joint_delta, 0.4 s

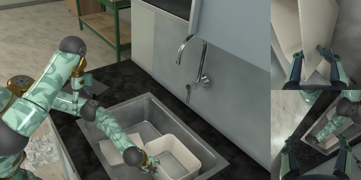R joints 127 2 -74 68 115 -115 -14, 354 58 467, 0 0 -100, 0 100 0, 83, tips 0 -50 96, 0 49 97. L joints 79 12 -83 54 37 -83 92, 585 125 128, 43 43 -79, -56 -56 -61, 0, tips 0 5 95, 0 -4 96. Torso joints 335. Camera 628 -431 912, -18 78 -60, 97 22 0

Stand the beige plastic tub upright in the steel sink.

R501500500500500500500500 L479476486463477527516500t500476481i500532469
